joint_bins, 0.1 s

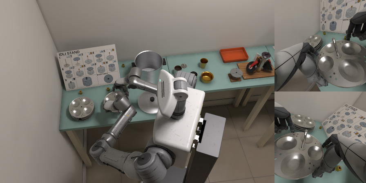R joints -2 24 -1 117 25 -74 17, 524 -362 74, 1 18 -98, 100 -4 0, 63, tips 10 -3 134, 13 105 135, 7 47 77, -11 43 68. L joints 55 1 -88 85 14 -84 111, 522 -218 72, 1 -17 -99, -100 -7 0, 64, tips 10 3 133, 14 -107 135, 7 -47 76, -11 -44 68. Torso joints 900. Base. Camera -28 572 1564, 24 -54 -81, -94 -35 -5

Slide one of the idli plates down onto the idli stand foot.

127 127 127 124 127 132 126 119 128 128 128 128 128 128 128 128 128 128 128 128 127 127 126 123 127 132 129 120 128 128 128 128 128 128 128 128 128 128 128 128 127 128 128 128
